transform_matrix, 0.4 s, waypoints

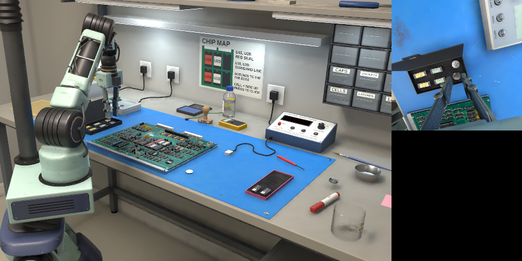R 215 577 56, 0 1 -100, 80 60 1, 28. Base. Camera 84 -1146 617, 26 90 -35, 96 -28 1
matrix: -0.605 0.796 0.001 0.215 0.796 0.605 0.011 0.577 0.008 0.008 -1.000 0.056; gripper: 0.028
base: 0.000 0.000 0.000

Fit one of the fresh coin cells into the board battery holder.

matrix: -0.612 0.791 0.001 0.215 0.791 0.612 0.010 0.577 0.007 0.007 -1.000 0.027
